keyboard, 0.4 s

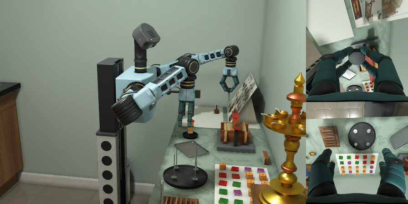R 138 481 1360, 0 100 0, 19 0 98, 112, tips 19 -66 131, 19 66 131, -19 66 131, -19 -66 131. L 447 516 1979, 1 100 0, 90 -1 -43, 14, tips 19 14 129, 19 -16 130, -19 -18 130, -19 18 130. Base. Camera 776, 0 29 96, 100 0 0

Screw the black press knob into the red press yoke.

L> d2 r2 s90 q29 x14 index 0 0 1 middle 0 0 1
